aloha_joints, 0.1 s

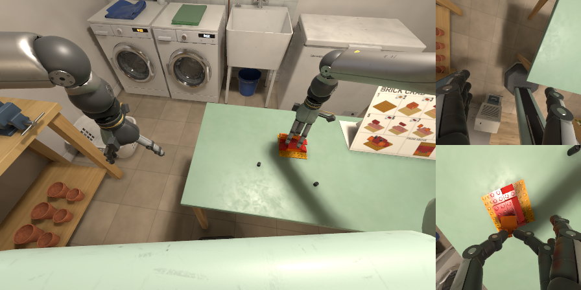R joints 101 44 -125 79 -64 12 -28, 589 -370 937, 0 0 -100, -89 45 0, 8, tips 0 -9 145, 23 78 145, 0 16 146, -23 79 145. L joints 122 50 -122 129 -73 12 -105, 421 242 1060, 0 0 -100, 0 -100 0, 126, tips 0 76 145, 23 -74 147, 0 -74 147, -23 -74 147. Torso joints 814. Base. Camera 127 -3 1528, 56 -2 -83, -4 -100 0
[2.137, 0.869, -2.127, 2.246, -1.266, 0.209, -1.833, 1.00, 0.000, 0.076, 0.145, 0.023, -0.074, 0.147, 0.000, -0.074, 0.147, -0.023, -0.074, 0.147, 1.755, 0.768, -2.174, 1.385, -1.121, 0.211, -0.481, 0.06, 0.000, -0.009, 0.145, 0.023, 0.078, 0.145, 0.000, 0.016, 0.146, -0.023, 0.079, 0.145, 0.814, 0.000, 0.000, 0.000]

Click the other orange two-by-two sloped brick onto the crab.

[2.138, 0.869, -2.126, 2.246, -1.267, 0.210, -1.833, 1.00, 0.000, 0.076, 0.145, 0.023, -0.074, 0.147, 0.000, -0.074, 0.147, -0.023, -0.074, 0.147, 1.751, 0.789, -2.167, 1.358, -1.133, 0.217, -0.893, 0.00, 0.000, -0.001, 0.141, 0.023, 0.078, 0.145, 0.000, 0.003, 0.141, -0.023, 0.079, 0.145, 0.813, 0.000, 0.000, 0.000]
